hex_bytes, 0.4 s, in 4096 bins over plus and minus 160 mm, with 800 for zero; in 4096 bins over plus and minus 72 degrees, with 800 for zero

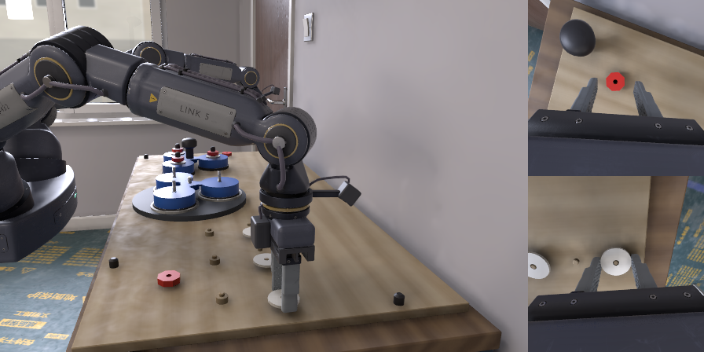R 30 322 547, 0 100 0, 22 0 -97, 44. L 13 280 1465, 31 94 15, 43 0 -90, 53. Base. Camera 358, 0 27 96, 100 0 0

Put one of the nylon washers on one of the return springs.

7AD6DE61F800800800B02800800800800800800855800800800
